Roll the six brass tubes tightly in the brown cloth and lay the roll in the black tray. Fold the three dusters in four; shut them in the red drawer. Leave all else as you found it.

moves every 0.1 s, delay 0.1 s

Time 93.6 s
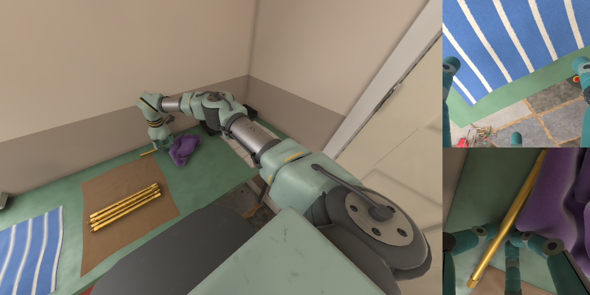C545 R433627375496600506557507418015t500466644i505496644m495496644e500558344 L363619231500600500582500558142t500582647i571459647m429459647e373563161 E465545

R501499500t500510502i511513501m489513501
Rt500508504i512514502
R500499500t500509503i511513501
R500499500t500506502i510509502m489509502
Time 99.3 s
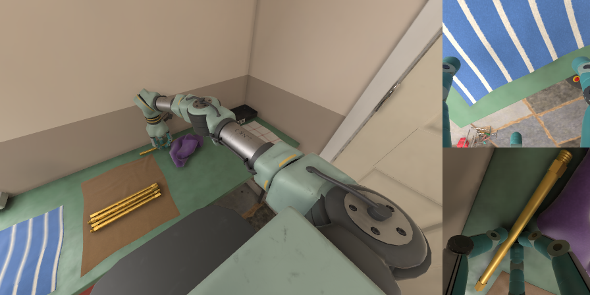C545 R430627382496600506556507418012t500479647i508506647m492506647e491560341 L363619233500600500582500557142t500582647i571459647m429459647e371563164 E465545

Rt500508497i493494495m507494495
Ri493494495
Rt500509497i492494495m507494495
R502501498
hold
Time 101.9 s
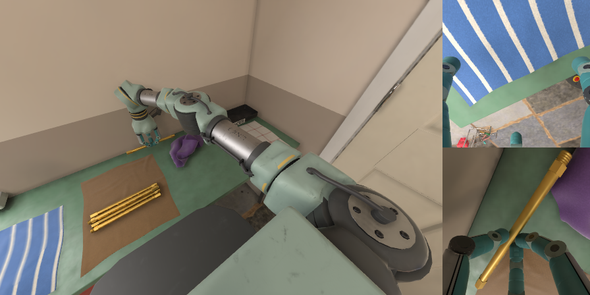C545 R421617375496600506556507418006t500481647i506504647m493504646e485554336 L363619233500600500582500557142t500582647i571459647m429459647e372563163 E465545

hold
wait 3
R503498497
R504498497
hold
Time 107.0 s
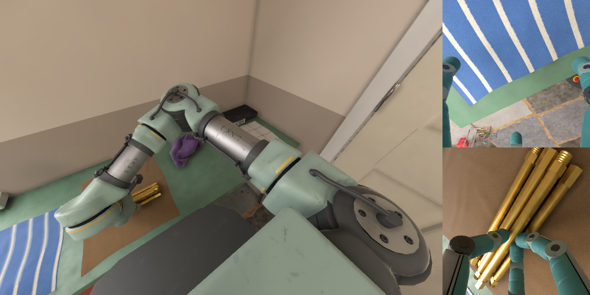C545 R422623303471587540550549429007t500481647i506505646m493505646e480547331 L363619233500600500582500557142t500582647i571459647m429459647e372563164 E465545

Ri509504501m491503501
Ri507503500m493503500
Ri503501500m497501500
Rm499501500
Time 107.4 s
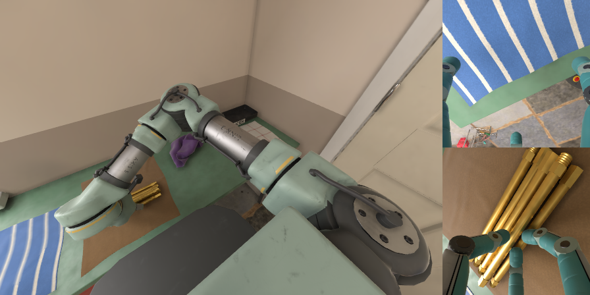C545 R422623303471587540550549429019t500482646i515509646m485509647e480547331 L363619233500600500582500557142t500582647i571459647m429459647e372563164 E465545

hold
Ri499500500m501500500
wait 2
R502497499t500490500i508505500m492505500 L504497503500497500500t500492500i493504500m507504500
R502494498t500482500i515509500m485509500 L506496506501494500500t500488500i489506500m511506500
R503490497i516509500m484509500 L510494511501489501500t500489500i490506500m510506500
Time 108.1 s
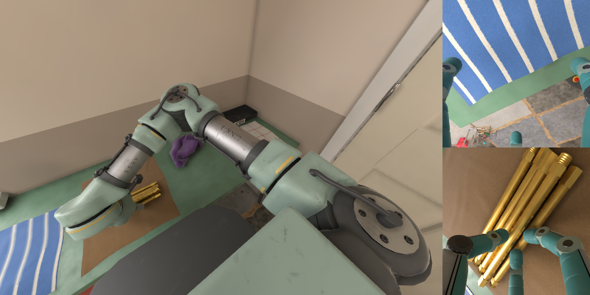C545 R422623303471587540550549429027t500478646i519511646m481511646e480547331 L363619234500600500581500558139t500578647i567461647m433461647e372563164 E465545

R504487497t500490500i510506500m490506500 L513492514502485501500t500491500i491505500m509505500
R505485496 L515491516502482501500t500494500i490506500m510506500
R505485496 L516491517502481501500t500495500i490506500m510506500
R506486496 L516491518501481501500t500495500i491505500m509505500
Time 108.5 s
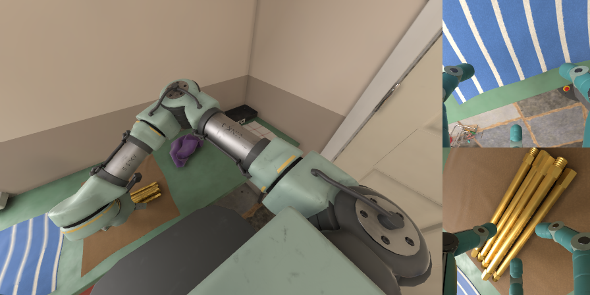C545 R423620302471587540550549429056t500464646i531518646m469518646e480545331 L367617238499600502571499570112t500566647i555468647m445468647e371566167 E465545

R507487497499500499500 L516492518501481501500t500493500i490506500m510506500
R509489498 L517492518502481501500t500492500i490506500m510506500
R510491499498500498500 L517493517502481500500t500492500i490506500m510506500
R512494499497500498500 L519494517502481500500t500492500i490506500m510506500
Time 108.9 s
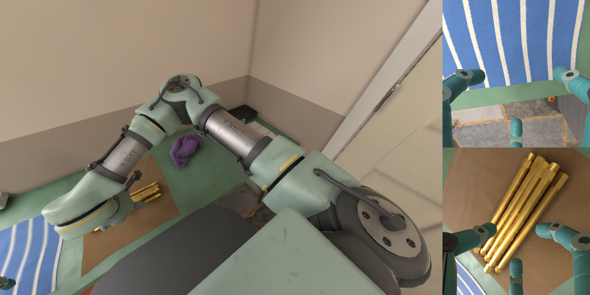C545 R425616301472587540550549428056t500464646i531518646m469518646e481542331 L371615244498600503555499583089t500558647i543475647m457475647e369571173 E465545

R513495499496500498500 L519495517502481500500t500492500i490506500m510506500
R515497500496500497500 L520496517502480500500t500491500i495503500m505503500e496510522
R516499501496500497500 L521497517503480500500t500490500i495503500m505503500e496506520
R516500501496500497500 L523498516503481500500t500488500e496503519
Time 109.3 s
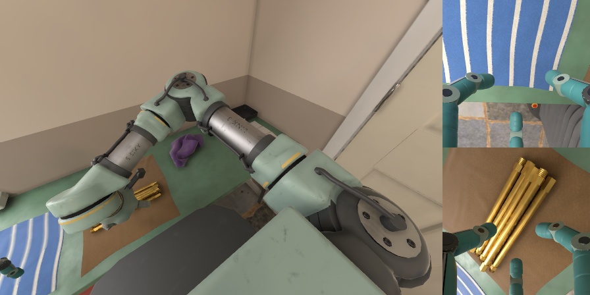C545 R429615301474590536551544427056t500464646i531518646m469518646e483541333 L377614249497600505536496593068t500548647i534481647m466481647e368574179 E465545

R517500501495500497500 L523500515503481500500t500497499i495503499m505503499e496502518
R517500501495500497500 L524500516503481499500t500487497i482510494m518510494e497504522
R517500502495500497500 L524501516503481499500t500497499i497502499m503502499e497504522
R517500502496500496500 L524501516503481499500t500487497i488507496m512507496e497504523
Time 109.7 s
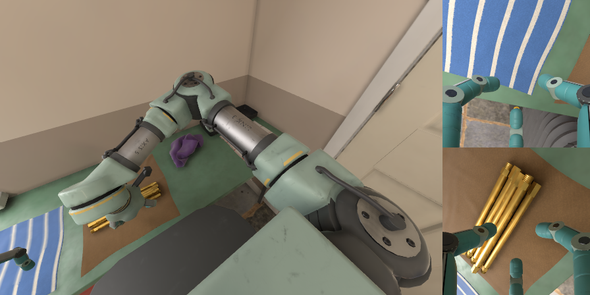C545 R434615301477592532553539424056t500464646i531518646m469518646e487542336 L384614254496600507516493599044t500536645i524486645m476486645e366575185 E465545

R516500502496500497500 L524501516503481500500t500502502i509495503m491495503e497503523
R517500501496500496500 L524501516503481500500t500502501i508495502m492495502e497503525
R516500501495500497500 L524500516503481500500t500505502e498503527
R517500501495500497500 L524501516503481499500e498502526
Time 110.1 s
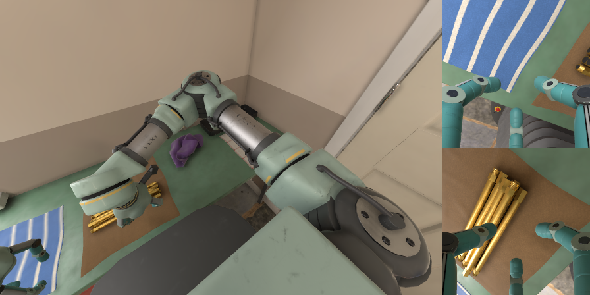C545 R438616302481594527554534423056t500464646i531518646m469518646e490543339 L391615259495599510495490599051t500535646i528484646m472484646e365576192 E465545

R517500502495500497500 L524501515503481499500e499502527
R517500502496500497500 L524501516503481499500e499501528
R517500502496500496500 L524501515503481499500e501502530
R517500501495500496500 L524500516503481500500e500500531
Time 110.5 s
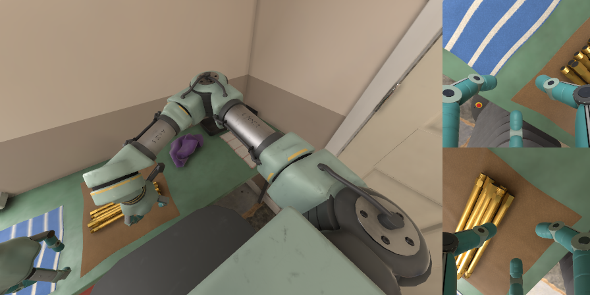C545 R443616300484596522556528422056t500464646i531518646m469518646e494544341 L398615262493599512474487596055t500536647i531482646m469482646e365576198 E465545

R516500501495500497500 L524501515503481500500e501499531
R517501501495500497500 L525501516503481500500e502498534
R516500501496500497500 L524501515503481499500e503498532
R514500501496500497500 L521501514503484499500e504499529
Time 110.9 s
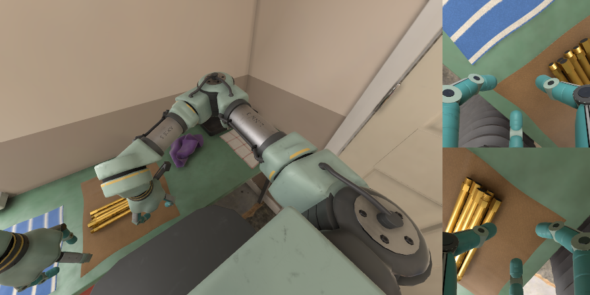C545 R448617300487598517557521420056t500464646i531518646m469518646e498545343 L405616267491599513455484588056t500536647i531482646m469482646e366576208 E465545

R511499501 L516500511502487499500e503500522
R507499501498500499500 L511500506501492500500e502499515
R505499500
hold
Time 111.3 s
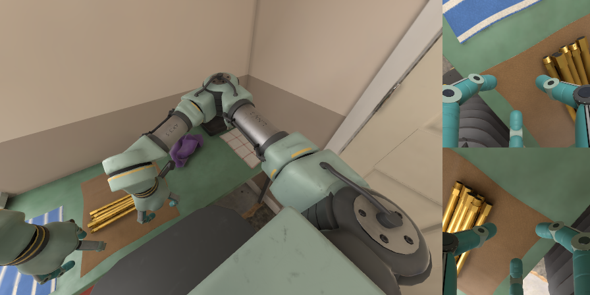C545 R451617301490598514557518420056t500464646i531518646m469518646e501546345 L410616271490599514443483580056t500536647i531482646m469482646e366576216 E465545

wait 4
L502498500
L502497500
hold
hold
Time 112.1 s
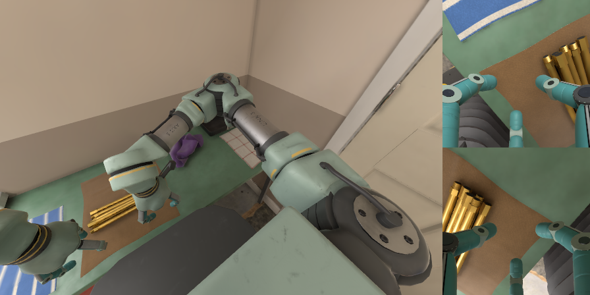C545 R452617301490598514557517420056t500464646i531518646m469518646e502546345 L410616271490599514443483580056t500536647i531482646m469482646e367575217 E465545

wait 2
E508502
E532508
E566516
E600525
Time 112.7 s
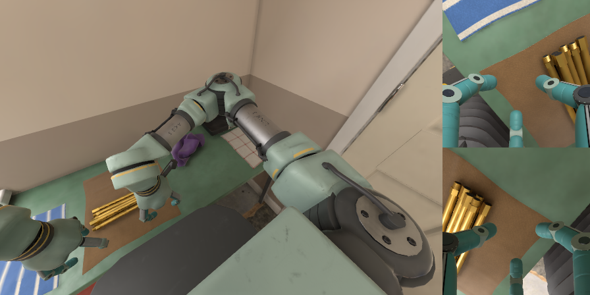C545 R452617301490598514556517419056t500464646i531518646m469518646e503546345 L411616272490599514443483581056t500536647i531482646m469482646e366575219 E467545

E624531
E632533
E621530
E592522
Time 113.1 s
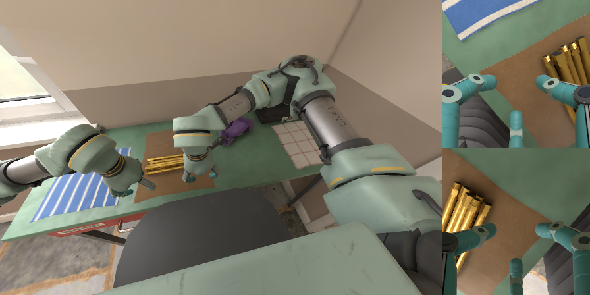C551 R484614316496598517521517404056t500464646i531518646m469518646e547543337 L434614305496599517479483596056t500536647i531482646m469482646e373573273 E491552

hold
hold
hold
hold
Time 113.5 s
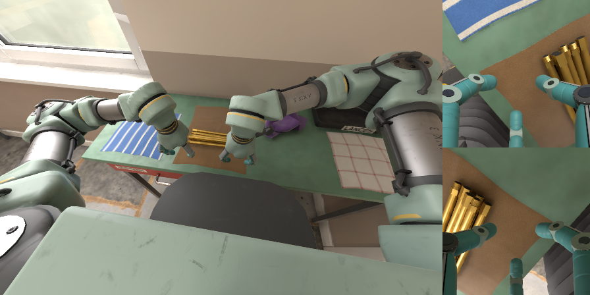C555 R518607318502598517487517402056t500464646i531518646m469518646e585536316 L467606325502599517513483598056t500536647i531482646m469482646e399565316 E509556

hold
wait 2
R500501499 L500501498500499500500
R500503498500501500500 L500503498500498500500e499500499
R500507497500502500500 L500507497500497500500e499500499
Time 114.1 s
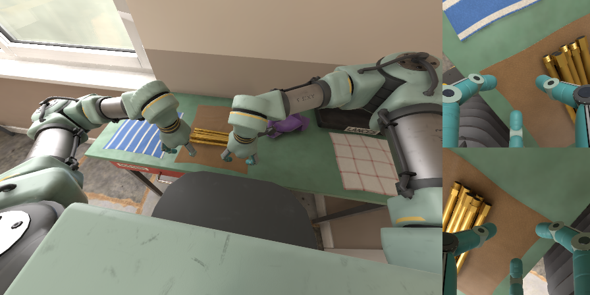C555 R519607318503598517485517403056t500464646i531518646m469518646e586536315 L469606325502599517514483597056t500536647i531482646m469482646e400565318 E510556

R500509495500503500500 L500510497500496500500e499500499
R500511495500504500500 L500512496500495500500e497504498
R499511495500504500500 L500512496500495500500e498503498
R499512495500504500500 L500512496500495500500e498503498
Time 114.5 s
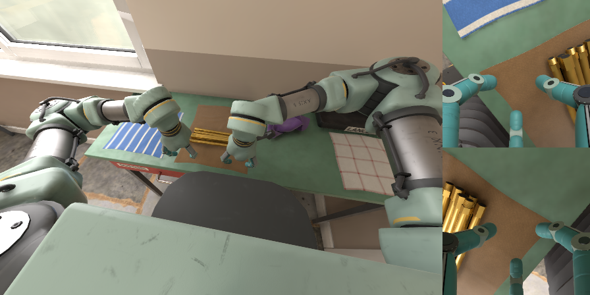C555 R519610317503599517482517403056t500464646i531518646m469518646e585538316 L469610325502599517510483598056t500536647i531482646m469482646e399565317 E510556

R499512495500504500500 L500512497500495500500e498504498
R500512496 L500513497e499505498
R501511497500502500500 L500513498
R501510498 L501511498501499500500
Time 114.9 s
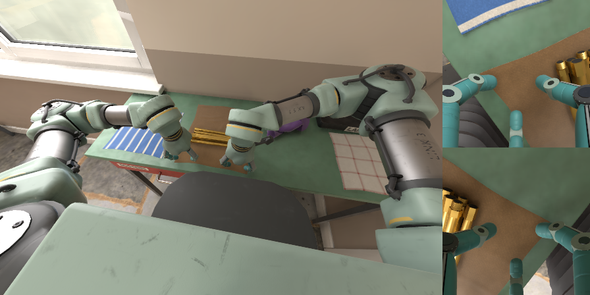C555 R519614316504599517478517404056t500464646i531518646m469518646e584542316 L468614324501599517505483598056t500536647i531482646m469482646e399566317 E510556

R501508499 L501508499
R500505499
L501501499500500500500
hold
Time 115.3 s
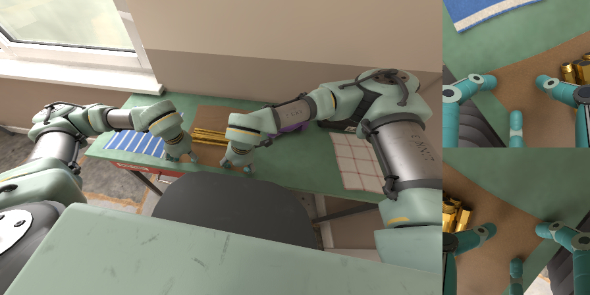C555 R519617316504599516478517404056t500464646i531518646m469518646e584544316 L468617324501598518504482598055t500536647i531482646m469482646e399568316 E510556

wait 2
R500500499t500504500i496498500m504498500 L502501498t500495500i496502500m504502500
R499501498 L503501498
R497501498t500504500 L504501497t500495500
R497501498t500504500i496498500m504498500 L504501497t500495500i496502500m504502500e503498503
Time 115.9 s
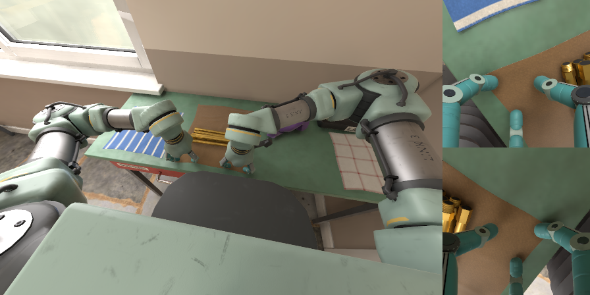C555 R518617316504599516478517404051t500467646i529517646m471517646e584544316 L469617324501599517504483598050t500532647i529484646m471483646e399568316 E510556

R496501498t500504501 L504501497t500495500e502497503
R496500498t500504501i497498501m503499501 L504501497t500495500i496501501m503502501e503495504
R496500498t500504500i497499501m503499501 L504501497t500495500i497501501m503502501e504497503
R496500498t500506500i497499501m503499501 L504501496t500495500i497501501m503502501
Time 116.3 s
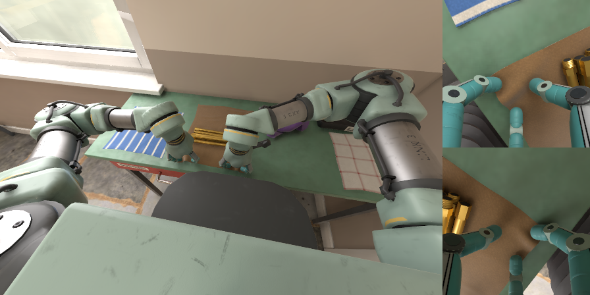C555 R517617316504599516478517404042t500471647i525514646m474514646e582544317 L470617323501599517504483598040t500527647i525486646m475485646e400567317 E510556

R496501498t500506499i496499500m504498500 L505501496t500495500i496502500m504502500
R496501498t500505500i496498500m504498500 L505501496t500495500i496502500m504502500
R496501498t500505500i496498500m504498500 L505501497t500495500i496501500m504502500
R497500498t500504500i496499500 L505501497t500495500i496501501m503501501
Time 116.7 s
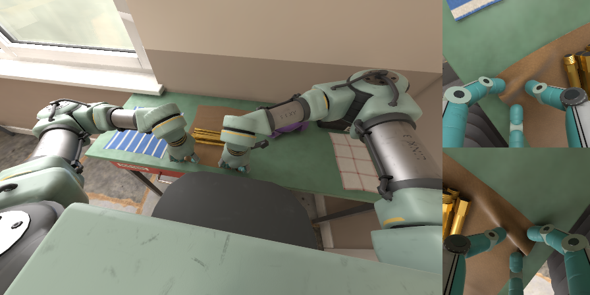C555 R516617315504599516478517404031t500478646i521511646m479512646e581545317 L471617322501599517504483598029t500521647i521489646m479488646e401567318 E510556

R497500498t500505500i496499501m503498501 L504500497t500495500i496501501m503501501
R496500497t500505500i496499501m503498501 L504500497t500495500m503502501
R496500497t500505500i496498500m503498500 L504501496t500495500i496501501m503502501
R496501497t500505500i496498500m504498500 L505501496t500495500i496501500m504502500
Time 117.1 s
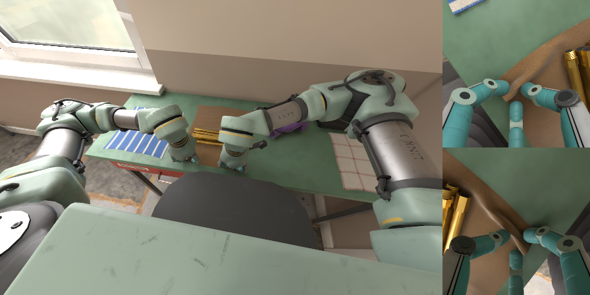C555 R515618315504599516478517404020t500483647i517509646m483510646e579545318 L472617322501599517505483598018t500514647i517492646m484491646e403567319 E510556

R496501498t500505500i496498500m504498500 L505501496t500495500i496501500m504502500
R496500498t500505500i496499501 L505501497t500495500i496501500m504502500e505498504
R496500498t500505500i496499501m503499501 L504500497t500495500i496501501e504495504
R497500498t500505500i496499501m503499501 L504500497t500495500m503501501e504494504
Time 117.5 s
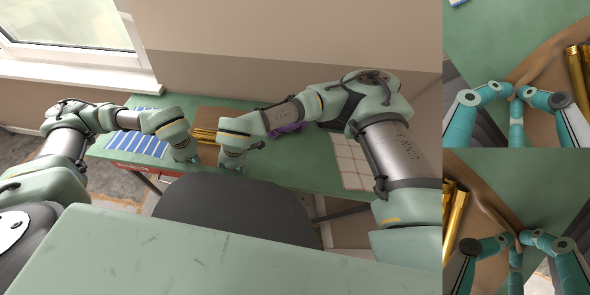C555 R513618314504599516478517404009t500489647i512506646m488507646e578545318 L473618321501599517504483598007t500509647i512494646m489494646e404568320 E510556

R498500498t500505500i496499501m503498501 Lt500494500i496501501m503501501e503495503
Rt500506499i495498500m504498500 Lt500493499i495501500m504502500
Rt500504499i498500500m505497500 Lt500497498i499499500m504502500
Rt500503498m506497499 Lm505503500
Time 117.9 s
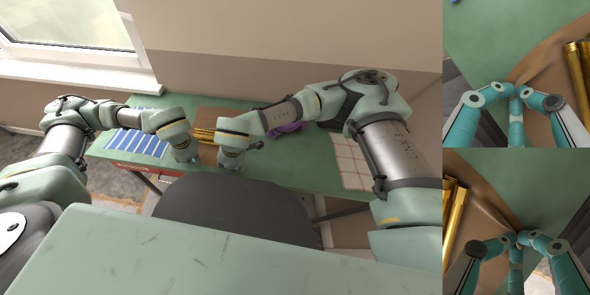C555 R512617314504599517478517404003t500492648i510504648m491505647e577545318 L474617321501598518504482598002t500507649i510495647m492495647e405565321 E510556

Rm506497499 Lm505503499
Rm506497499 Lm506503499
Rt500504498i496499498m503498498 Lm504502499
Rt500515492i482492489m516491488 Lt500486493i484507491m515508490
Rt500525484i469485476m528484475 Lt500475484i471515478m527516476
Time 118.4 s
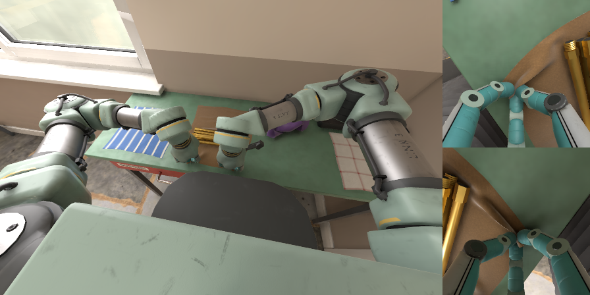C555 R512617314504599517478517404001t500492648i511504648m494503648e576545318 L474617321501598518504482598001t500507648i511495647m495497648e405565322 E510556

Rt500532477i462480465m536480464 Lt500468476i463519467m535520464
Rt500531477m535480465 Li464519467
Ri463481466
Rm534480466 Li465519468
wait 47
R500497500 L501497499
R500493501 L501493499
R501486502 L501486500
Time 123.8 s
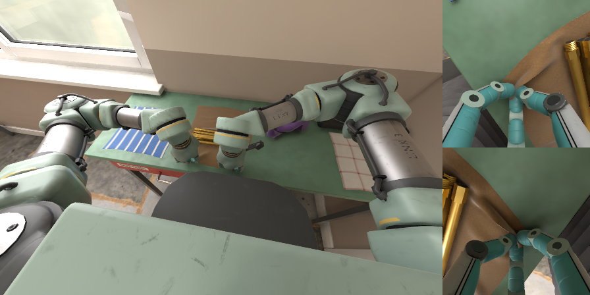C555 R512617314504599516478517404000t500494647i510503647m495503646e576545318 L474617320501598517504483598000t500506647i510496646m495497647e405565321 E510556

R501480504 L501480502
R502477506 L502477504
R502477508499500500500 L502477507499500500500
R503478510498500501500 L502478509498500500500
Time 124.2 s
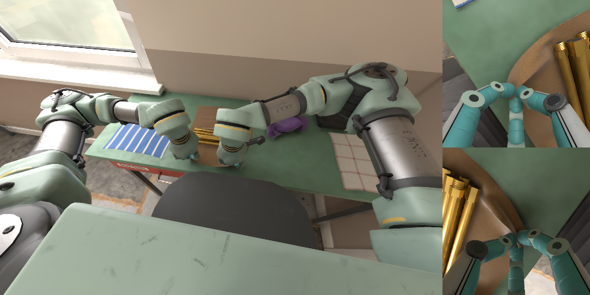C555 R512612315504599516478517404000t500494647i510503647m495503646e577542318 L475612321501599517505483598000t500506647i510496646m495497647e406562322 E510556

R503478512498500501500 L502479511497500501500
R503480512497500501500 L503479512497500501500
R503480513 L503480514497500501500
R503482515496500500500 L504482515497500501500
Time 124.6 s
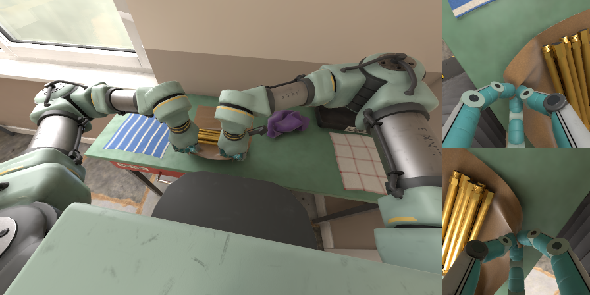C555 R513606319504599514478514404000t500494647i510503647m495503646e579537317 L475606325500599514505486599000t500506647i510496646m495497647e406557323 E510556

R503484517496500501500 L504483518496500501500
R504486519495500501500 L504485519495500501500
R504486520495500501500 L504486520495500501500
R505487520495500501500 L504487520495500500500
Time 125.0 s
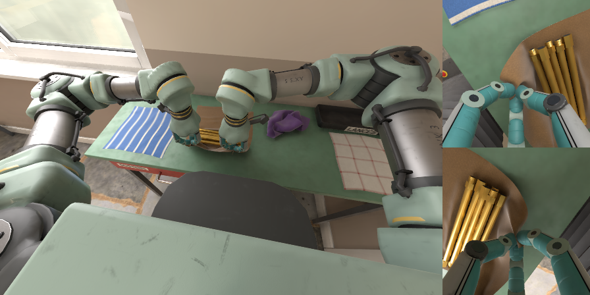C555 R514601325503600509478509403000t500494647i510503647m495503646e581534316 L476601331499600509505491599000t500506647i510496646m495497647e407553325 E510556

R504488520495500501500 L504488520495500500500
R504490521495500501500 L504489521495500501500
R504491521495500501500 L505490521496500501500
R504492518 L504492518496500501500
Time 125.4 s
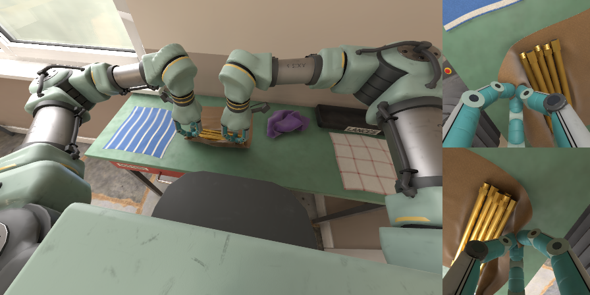C555 R514598331502600503477503403000t500494647i510503647m495503646e582532316 L477598337499600503505497600000t500506647i510496646m495497647e409550325 E510556

R503493514497500501500 L503493514
R502495508 L502496508
hold
hold
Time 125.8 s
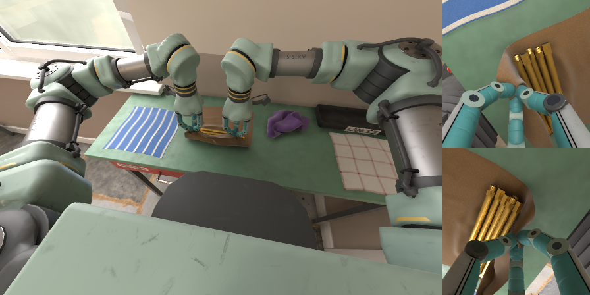C555 R515596336501600500478500403000t500494647i510503647m495503646e581531316 L477596342499600500505500600000t500506647i510496646m495497647e411548327 E510556

L501498499
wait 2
R502497500 L500497500
R503496501 L500496502
R504493503 L499493504
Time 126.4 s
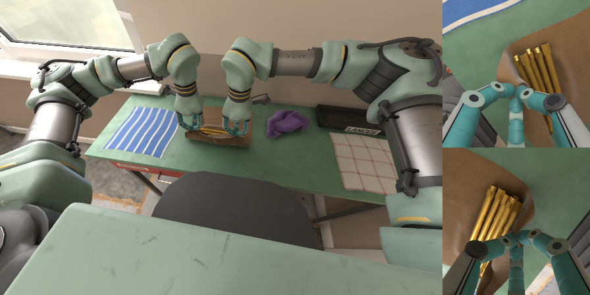C555 R515596336501600500478500403000t500494647i510503647m495503646e581531316 L478596342499600501505499600000t500506647i510496646m495497647e411548327 E510556

R505492504 L499491505
R505490505 L499490506
R505490506 L499490507
R504491507 L499491508
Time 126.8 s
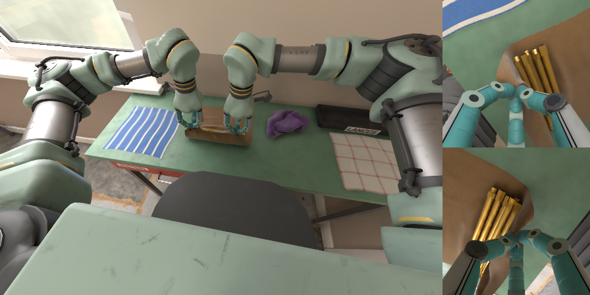C555 R516594338501600500478500403000t500494647i510503647m495503646e582530315 L477594344499600501505499600000t500506647i510496646m495497647e411546327 E510556

R504491508 L500491508
R503492508 L501492508
R503492508 L502492508
R502493507 L502493507
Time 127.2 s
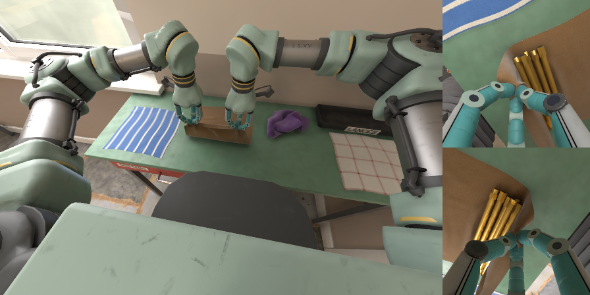C555 R517592340501600500477500403000t500494647i510503647m495503646e582528315 L477592346499600501505500600000t500506647i510496646m495497647e411544327 E510556

R502494506 L502494506
hold
hold
hold
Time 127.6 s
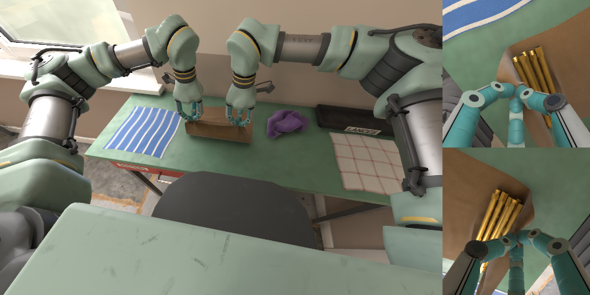C555 R518590343501600499477500403000t500494647i510503647m495503646e581527315 L477590349499600501505500600000t500506647i510496646m495497647e412543327 E510556

hold
R501499502499500500500 L501499502499500501500
R502500506 L502500506498500501500
R503502512497500500500 L503501512496500501500
R504503516496500500500 L504502516496500501500
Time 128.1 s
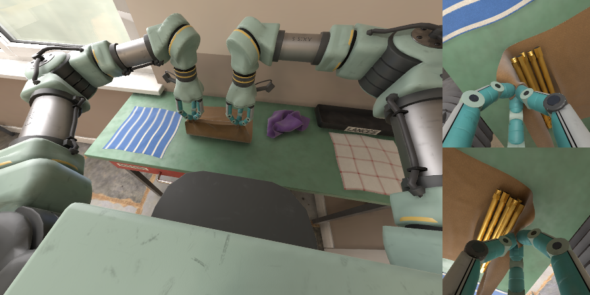C555 R518590344501600499478499403000t500494647i510503647m495503646e581527315 L477590350498600499505501600000t500506647i510496646m495497647e413543328 E510556

R504504518495500501500 L504503519495500501500
R504505519495500501500 L504505519495500501500
R504507519495500501500 L503507519495500501500
R504508518495500501500 L504508518495500501500
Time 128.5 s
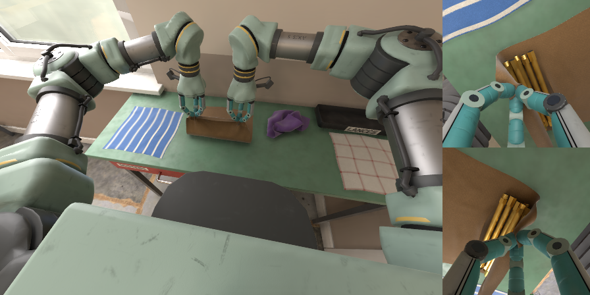C555 R519592350501600493478494403000t500494647i510503647m495503646e578528316 L478592356497600493505507600000t500506647i510496646m495497647e416542329 E510556

R504510517495501501500 L504510517496500501500
R503512516496500501500 L504512516496500501500
R503514515496500501500 L503514515496500501500
R503515514496500501500 L503515515496500501500
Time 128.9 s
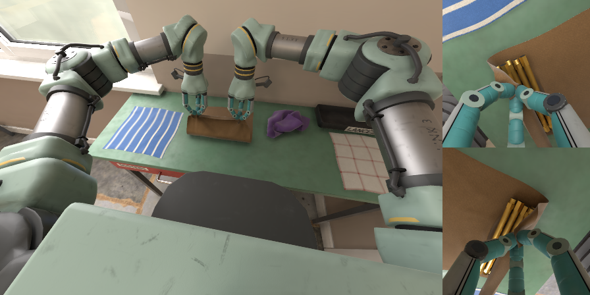C555 R520595355500599487477488403000t500494647i510503647m495503646e574531317 L479595361496599488505512599000t500506647i510496646m495497647e421543331 E510556

R503515514496500500500 L503515514496500501500
R503515513496500500500 L503515513497500500500
R503516511496500500500 L503516511496500500500
R503517509496500501500 L502517509496500501500
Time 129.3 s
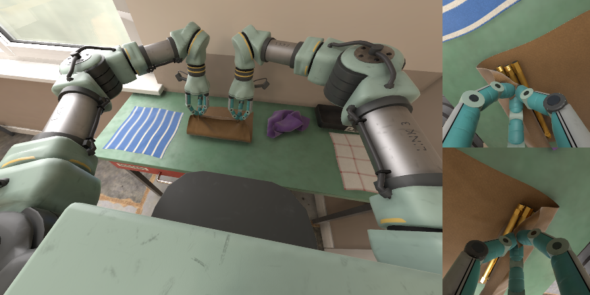C555 R520601360499598483477483404000t500494647i510503647m495503646e569534318 L480601366496599484505517598000t500506647i510496646m495497647e426545332 E510556

R502518508496500501500 L502518508496500501500
R502519507496500501500 L502519507496500501500
R502520505496500501500 L502519506496500501500
R502520504496500501500 L501520505496500501500
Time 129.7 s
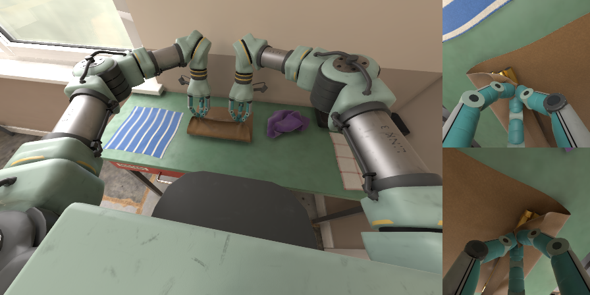C555 R521607363499597478478478405000t500494647i510503647m495503646e564539319 L480607369495598479504522598000t500506647i510496646m495497647e430547334 E510556

R501520501 L501520502497500501500
R501520500498500500500 L501520500
R501517498 L501517498499500500500
R501513497 L500513497
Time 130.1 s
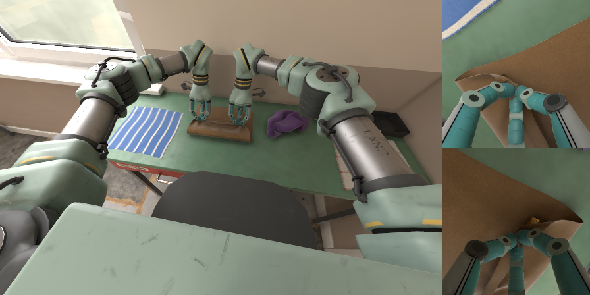C555 R521613364498597474478474406000t500494647i510503647m495503646e559544319 L480613370494597475504525597000t500506647i510496646m495497647e434551334 E510556

R501507497
hold
hold
hold
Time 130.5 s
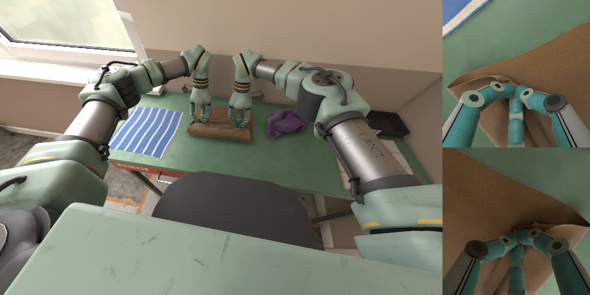C555 R521616364498597474478474406000t500494647i510503647m495503646e558546319 L480616370495597475504525597000t500506647i510496646m496497647e434553334 E510556

hold
hold
R501499497
R501499496
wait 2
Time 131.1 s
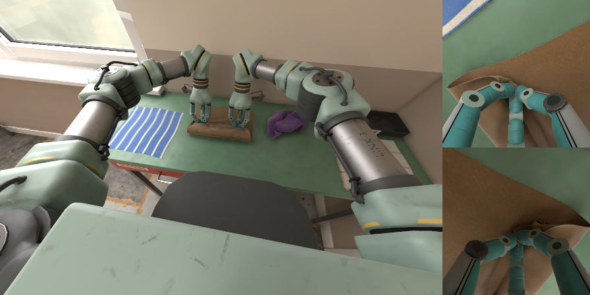C555 R521616364498597474478474406000t500494647i510503647m495503646e559546319 L480616370495597475504525597000t500506647i510496646m496497647e434553334 E510556

hold
hold
hold
hold
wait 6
